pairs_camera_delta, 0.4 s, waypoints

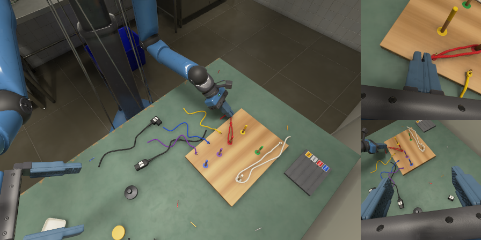R -183 133 329, 80 8 60, 29 82 -49, 94. L 214 -29 836, 66 66 36, -52 75 -41, 3. Base. Camera 762, -3 -50 -86

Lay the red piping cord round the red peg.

R: position x=+0 y=+0 z=+0 | L: position x=+3 y=-1 z=+14 rotation rx=+0.0 ry=+0.2 rz=+0.3 grip=-3 | base forward=+0 left=+0 turn_left=+0.0
